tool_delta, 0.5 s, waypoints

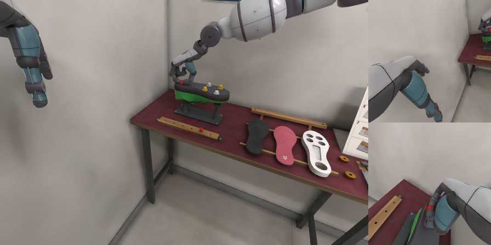R 3 340 808, 1 100 -1, -91 1 41, 3, tips 24 41 133, 27 72 135, 9 56 79. L -293 161 351, 0 100 0, 51 0 -86, 119, tips 21 13 152, 30 -130 154, 6 -130 154. Base. Camera 497, 2 58 82, 100 -4 0

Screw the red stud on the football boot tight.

R499497500500499560497t502506498i501495498m500499501 L500500500 B500500500
